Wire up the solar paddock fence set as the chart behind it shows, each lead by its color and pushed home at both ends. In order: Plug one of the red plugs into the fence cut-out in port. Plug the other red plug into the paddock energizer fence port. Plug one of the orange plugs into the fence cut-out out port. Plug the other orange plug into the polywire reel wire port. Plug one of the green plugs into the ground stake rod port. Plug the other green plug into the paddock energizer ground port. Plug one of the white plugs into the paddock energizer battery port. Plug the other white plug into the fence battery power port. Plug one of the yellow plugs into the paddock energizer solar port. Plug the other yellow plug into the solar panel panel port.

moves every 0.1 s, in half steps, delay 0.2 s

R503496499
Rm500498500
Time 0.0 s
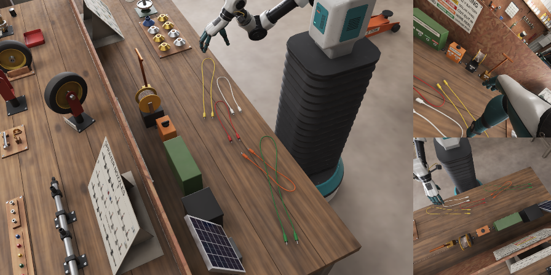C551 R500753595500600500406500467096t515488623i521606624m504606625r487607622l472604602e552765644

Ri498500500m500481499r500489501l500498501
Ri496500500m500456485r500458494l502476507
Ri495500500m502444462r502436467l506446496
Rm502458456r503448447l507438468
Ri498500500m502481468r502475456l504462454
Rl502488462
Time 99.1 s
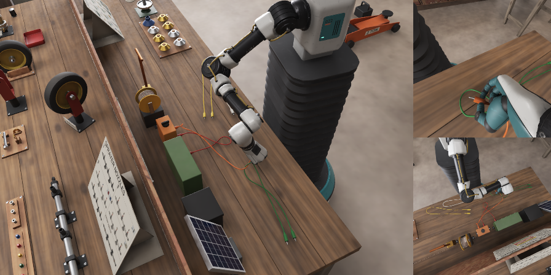C551 R536812483489585551575541448002t518533607i520556610m506544564r490542557l479541552e502747545

R501490461517542522500t501505497i501491495m500500499l500500499
R502492468515534517500t500504497i501492495r500501499
R501492481509522510500t500504498i501492496
R501494492
Rm500500501
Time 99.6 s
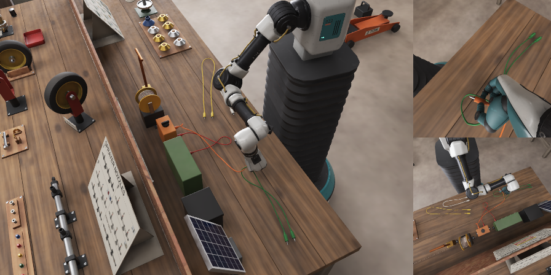C551 R536809475495577564547558434002t518533607i518556610m506544563r490543556l478541551e512756538

Rr500499501l500500501
hold
hold
B500501496
B501502485
B502505471
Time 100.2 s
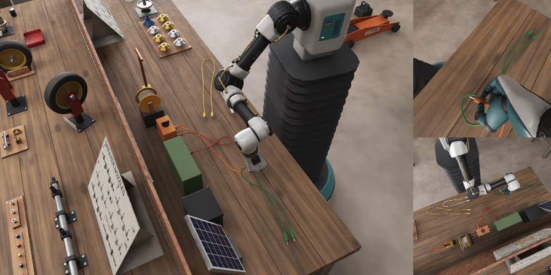C551 R536809475495577564546558433002t518533607i518556610m506544564r490542557l478541552e513756538

B502507457
B502509446
B503510436
B504512428
B505513423
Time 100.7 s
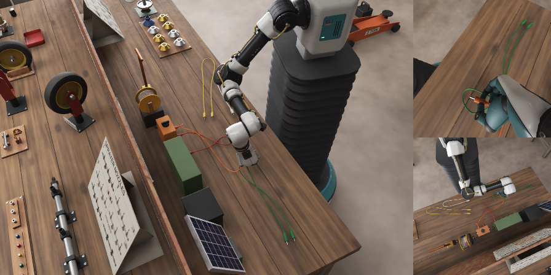C551 R527809485504577564537558428002t518533607i518556610m506544564r490542557l478541552e513757554

R503498499 B504513422
B504513422
B504512425
B504511431
R501498498502500501500 B503510439
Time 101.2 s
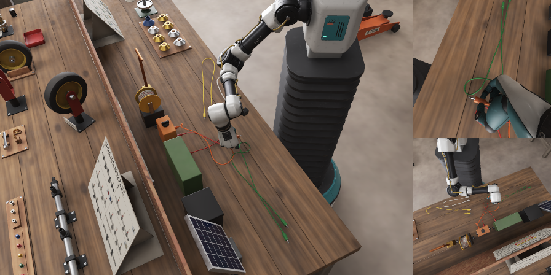C551 R514809510521577560516558420002t518533607i518556610m506544564r490542557l478541552e519757579

B503508451
B502506463
B501504477
B500502489
B502500490
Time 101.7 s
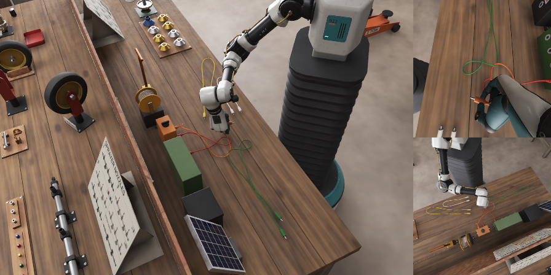C551 R509809527532576556501559419002t518533607i518556610m506544564r490542557l478541552e526757593

B504500481
B507500467
B510500454
B513500442
B514501433
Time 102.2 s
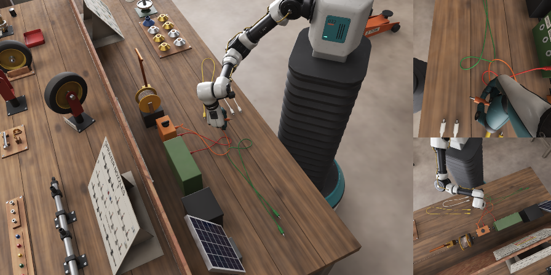C551 R506809534536576553494559419002t518533607i518556610m506544564r490542557l478541552e528757599

B516501426
B516501422
B517500421
B516500424
B516500427
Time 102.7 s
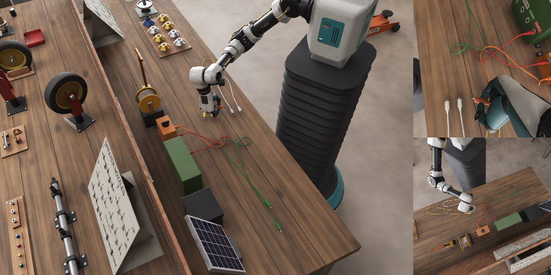C551 R499809557549576542474559423002t518533607i518556610m506544564r490542557l478541552e537757615

B514500434
B512501443
B509501455
B507500467
B504500481
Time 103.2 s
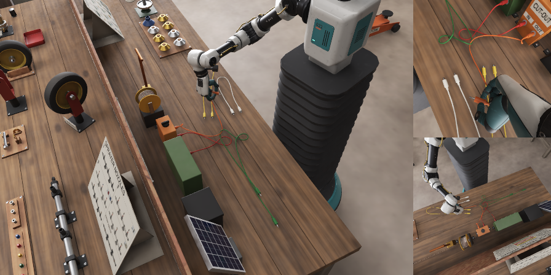C551 R498810580557576530457559432002t518533607i518556610m506544564r490542557l478541552e548757626

hold
hold
Rl501500500
hold
hold
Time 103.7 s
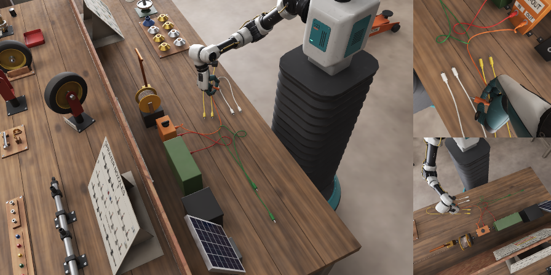C551 R499809584559576527454559434002t518533607i518556610m506544564r490542557l478541552e550757628

hold
R491496496497514501500
R481494494494528504500
R470492494492542508500
R466490492492550510500
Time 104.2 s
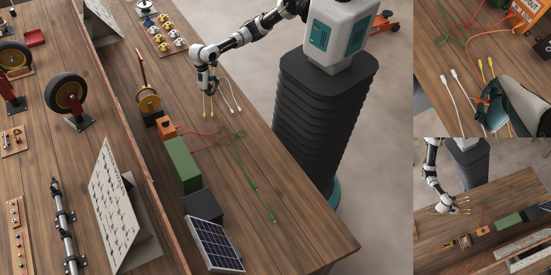C551 R497809583560577521448557437002t518533607i518556610m506544564r490542557l479541552e549755629

R464490492491556511500i502491495
R463490489491558511500t500505497i502490494m500500499r500501499
R463492489493558512500t500506497i502489494l500500499
R464492487495558513500t500505497i502490494m500501499
R464492487496558514500t500504498i502492495
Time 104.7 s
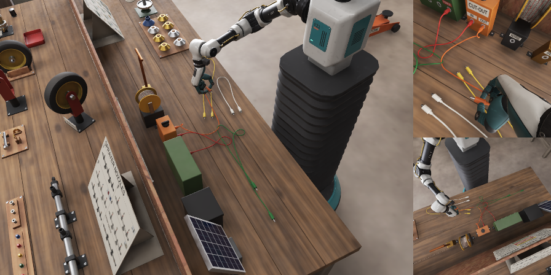C551 R488808580555583488420548465002t518533607i518555610m506544564r490543557l478541552e550749638

R464492487496558516500
R465494485498556514500m500500501l500500501
R465494485498558514500i501491495
R466494484501558513500t500506497i501490494l500501500
R466494484503558514500i502489494m500500499
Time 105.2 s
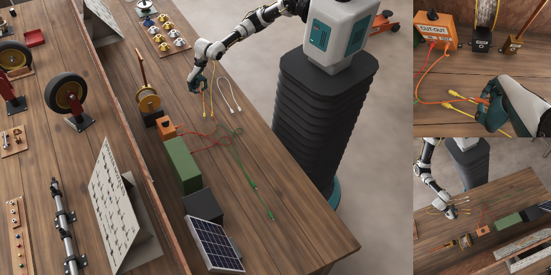C551 R478807577532588464407537507002t518533607i519555610m506545564r490543557l478541552e554752636

R466494482505556515500t501507496i503489493
R465496481505558515500t501508496i502488493
R463498480507558514500t501509495i497488492
R463500480508558512500t503509495r500500499
R461500479511556511500
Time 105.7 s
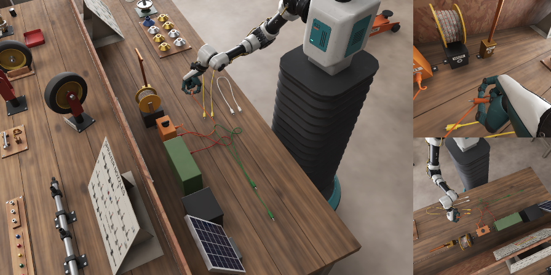C551 R467806573502591458418525552002t517534607i520555610m506545563r490543556l478542551e559766618

R462502478511558509500
R460504477511558509500
R461508475512556507500
R458516476512550507500t501507496i501489494
R458526476511542505500t501508496i501488493
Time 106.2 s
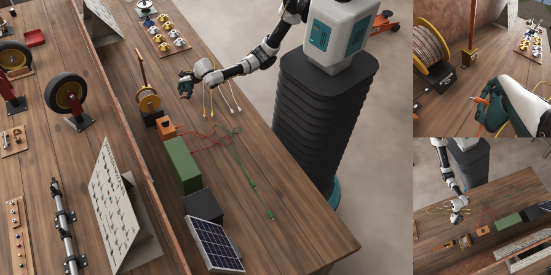C551 R456808568477593471451514586002t518534607i520555610m506545563r490543556l478542551e554772590

R465540481507526503500t501507496i502489493
R472546484t501508496
R486534492t501509495i501488492
R497512497
hold
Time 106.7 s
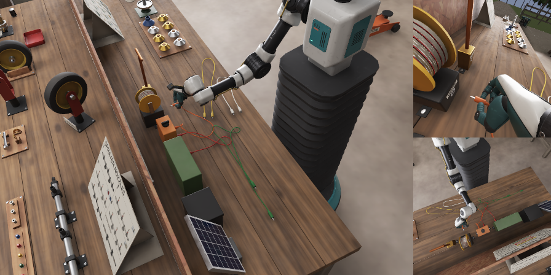C551 R448817564470594482469509595002t519533607i518555610m506545563r490543556l478542551e546768576

Rt500506497i502490494
Rt500503498i502493496
Rm500500501r500500501
Rl501499500
Ri501492495
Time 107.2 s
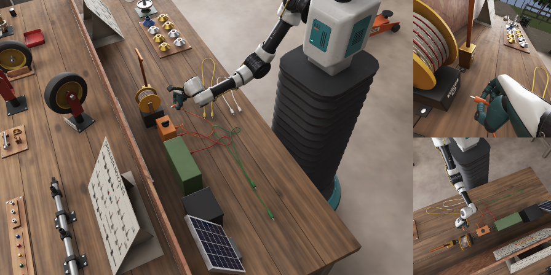C551 R448817564470594482469509595002t519533607i519556610m506545563r490543556l478542551e547768576

R502496501
hold
hold
R501496503
hold
hold
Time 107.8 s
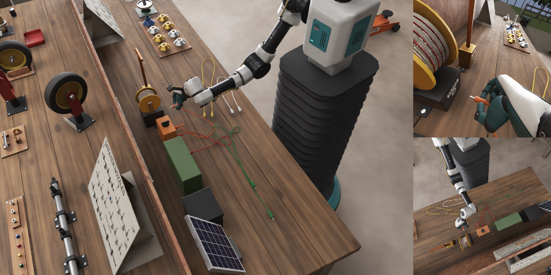C551 R448817564470594482469509595002t519533606i519556610m506545564r490543557l478541551e546768576

hold
R490496494498494506500
R475496487495486511500
R465496485495486511500
R465496485497490507500
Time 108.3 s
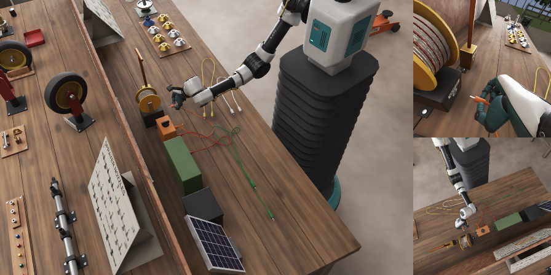C551 R445817564468592479464509593002t519533606i519556610m506545564r490543557l478541551e546767577

R473496487l500500501
R482496490
R488496493
R490494494
R493494495
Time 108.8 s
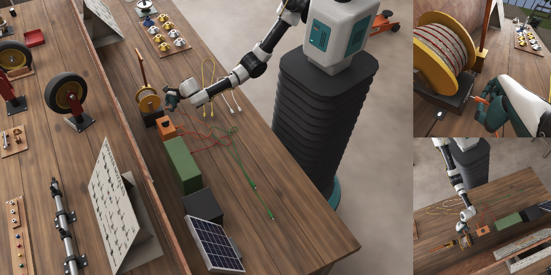C551 R438817561466591476460509591002t519534606i519556610m506545564r490543557l478541552e542765574

Rt500504498i501491495
Rt501505498i501490495l500500499
Rt502506497i502489494m500500499r499500499
Rt502507497
Rt502508496i502487492
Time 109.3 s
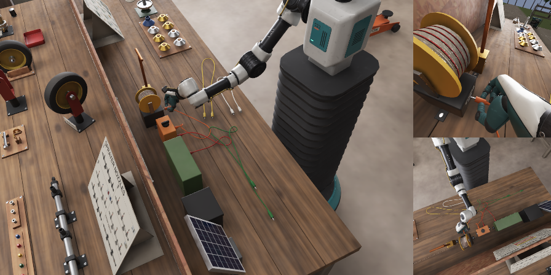C551 R438817561466591476460509591002t518534606i519556610m506545564r490543557l478541551e541764574

hold
R498494495i499487492
R505494498
R516494502
R517496505i502488493
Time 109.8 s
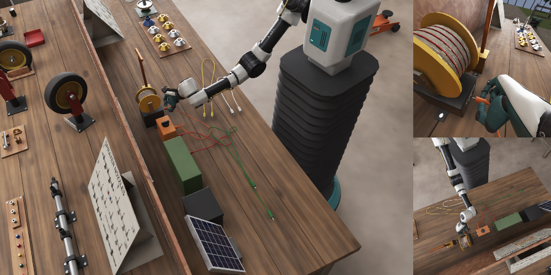C551 R438817561466591476460509591001t517534606i519555610m506545563r489543556l478541551e541764574

R514498504t502505498i501490495l500501499
Rt501503499i501492496l501501500
Ri502492496m500500501l501500500
Ri502492495r500500501l501499501
hold
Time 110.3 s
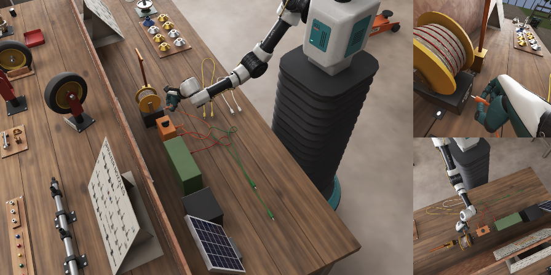C551 R440817561466591476460509591002t519533607i518556610m506545563r489543556l478542551e543766575

hold
R500494496
R499490493500498500500
R495490491
R494494493
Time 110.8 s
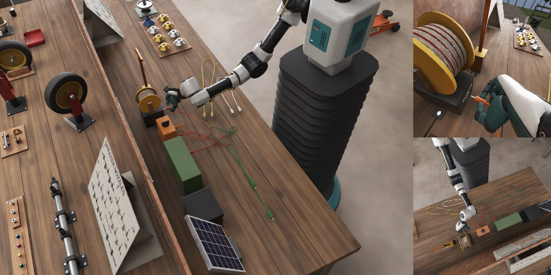C551 R439817561466591476460509591002t519533607i519556610m506545564r490543557l478541552e543765575

R492496494
R492496494
Rt501504498i501491495
Rt501505497
R495494496t502506497i502490494r500500499l500501500
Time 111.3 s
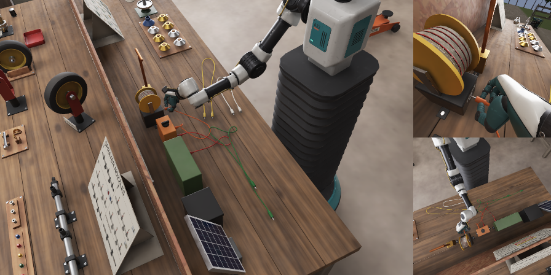C551 R438817560467591476460509591002t518533607i519556610m506545564r490543557l478541552e541764573

Rt502507497i502489494m500500499
Rt502508496i502488493l500501499
Ri501487492
hold
R501494498
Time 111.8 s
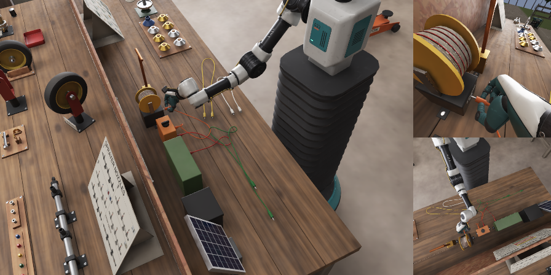C551 R438817560466591476460509591002t518534606i519555610m506545563r490543556l478542551e541764573

R510492502i500487492
R516494502
R514496504t502507497i499488493
Rt502504498i500491495
Rt501503498i499492495
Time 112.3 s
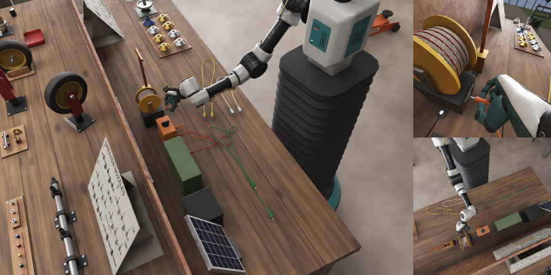C551 R440816560466591476459509591002t518534606i521555610m506545563r490543556l478542551e543766575

Rm500500501l501499501
Rr500500501
hold
hold
R500502500
R497508501
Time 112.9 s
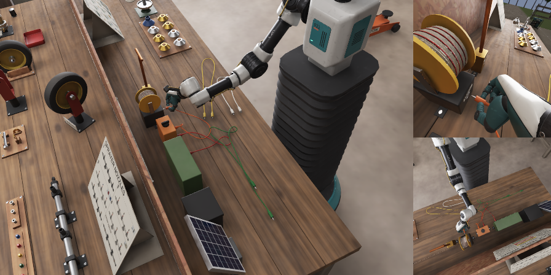C551 R440816561466591476459509591002t519533607i518556610m506545564r490543557l478541552e543766575

R496506500
R494500498
R492496494
R492496494
hold
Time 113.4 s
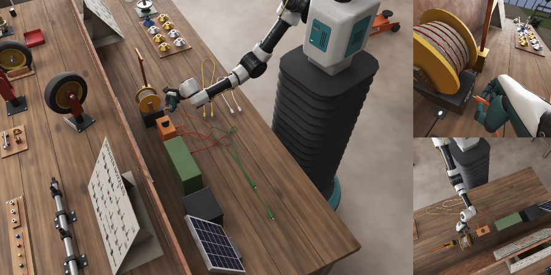C551 R438818561466591476459509591002t519533606i518556610m506545564r490543557l478541552e541764574

Rt500504498i502491495
Rt500505498i502490494r500500499
Rt500506497i502489493
Rt501507497i503488493m500500499l500501499
Rt501508496
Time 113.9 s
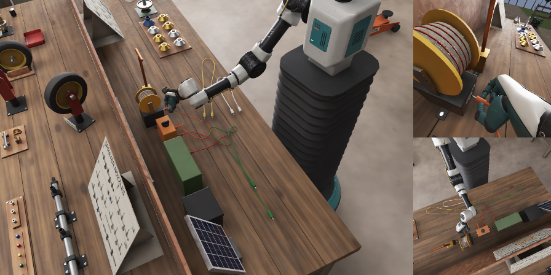C551 R438818561466591476460509591002t518534606i518556610m506545564r490543557l478541552e541764573

Ri503487492
R503494499
R512494503
R517496505
Rt501505497i502490494
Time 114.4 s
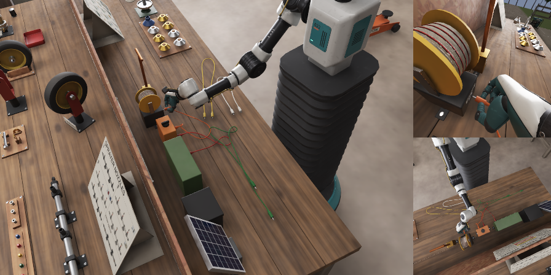C551 R438818561466591476459509591002t518534606i518555610m506545563r490543556l478542551e542765574

Rt500503499i501492496
Ri502492496m500500501l501500501
hold
Rr500500501
hold
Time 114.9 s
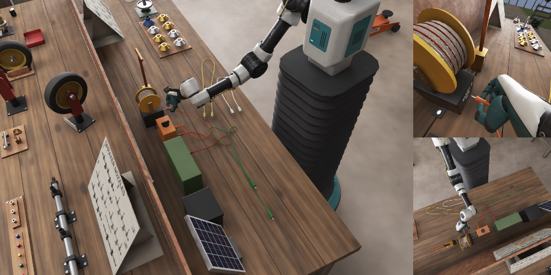C551 R440818561466591476459509591002t518533607i519556610m506545563r490543556l478542551e543766575

hold
R501496498
R498496499
R495496496
R493496495
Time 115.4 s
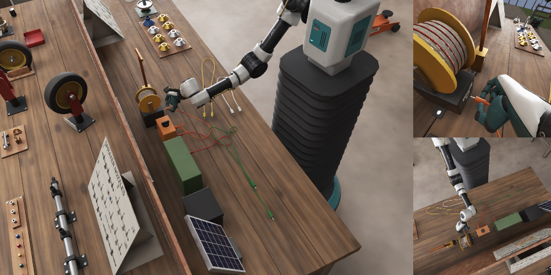C551 R439818561466591476459509591002t518533607i520556610m506545564r490543557l478542552e543765575

R492494494
R492496494
hold
hold
Rt502505497i501491494
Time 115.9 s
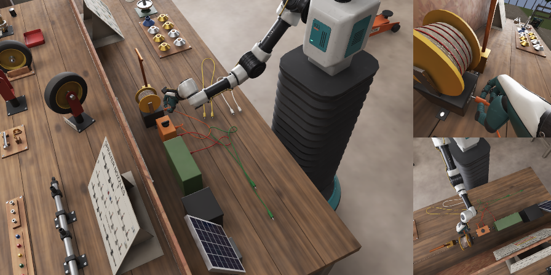C551 R437818560466591476459509591002t518533607i520556610m506545564r490543557l478542552e540764573

Rt502506497i501490494r500500499
Rt502507496i501489493l500500499
Ri501488493m500500499
Rt501508496
R500494500t502514493i503483489m500499500
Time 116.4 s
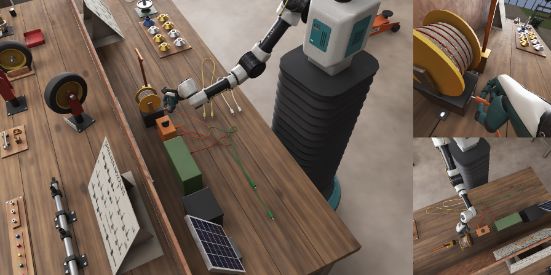C551 R437818560466591476459509591002t518533607i519555610m506545563r490543557l478542551e540764573

R500492500t503520488i505478483m500500501l500500501
R498490499
R497492497t503520488m500501500l501500500
R494492493
R491492490
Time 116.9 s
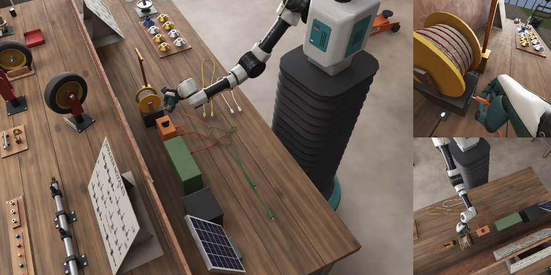C551 R437817560466591476459509591001t518534606i519555609m506545564r490543556l478542552e540763573

R488492488
R488492488
R486492486
R485492485
R483492484
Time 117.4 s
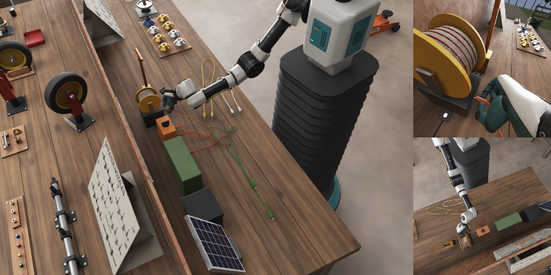C551 R436817559467591477460509591001t518535606i518555609m506545563r490543556l478542551e538762571

R483490484
hold
hold
R495492491
R498494495
R503494499
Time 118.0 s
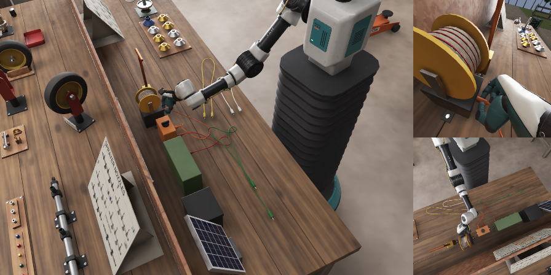C551 R434818559467591477460509591001t518535605i518555609m506545563r490543556l478542551e537761570

R506496502t502515492i504482488
Rt500505498i501493497
R504496500t499499500i500501500
R504496500t500496501i500503499
Rt500495501i500504499
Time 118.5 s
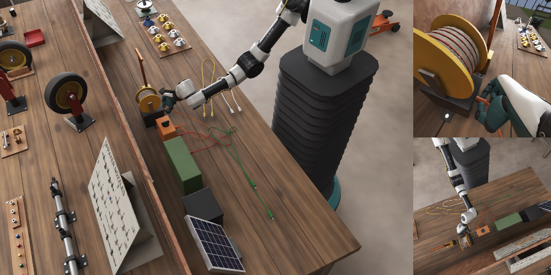C551 R435817559466591476459509591002t518534606i518556610m506545563r490543556l478542551e538762571

Rt499492499i499510497m500499505r500499502l500498502
Rt499495500m500500506r500498506l501497503
Rt499500500i499505499m500500506r500498506l501498505
Ri500499500m500500505r500499503l500499503
Ri500498500m500499504r500500502l500500502
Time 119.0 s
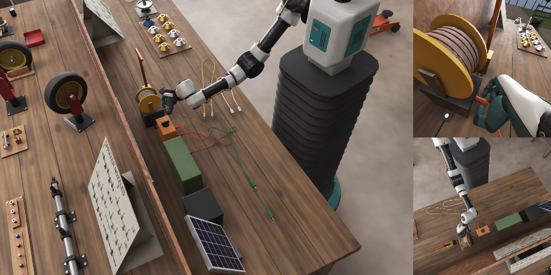C551 R435818559466591476459509591015t517526606i517567608m506545568r490541560l479539554e538762572

Rm500499504r500500502l500500502
Rm500500502
Rm500500501r500500502
Rm500500501r500500502l500500502
R504490502
R508480501
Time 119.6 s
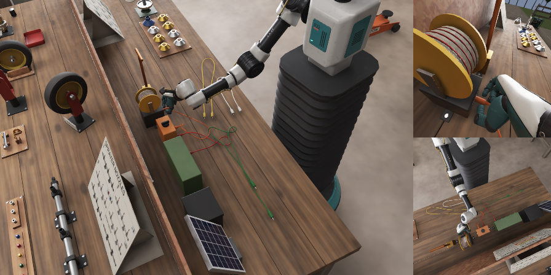C551 R435818559466591476459509591011t517529607i517565608m506544574r490541565l479539558e538762572

R513468505
R522456509
R529456508500490500500
R533466503500474500500
R536478498502460501500
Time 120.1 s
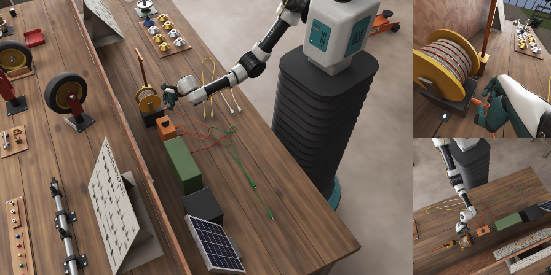C551 R439810561467591475458509590011t517529607i517565608m506544574r490541566l478539559e542765576

R536486496502452501500
R535490493501450498500
R534492492501448498500
R529492493500452500500
R525496493500460500500
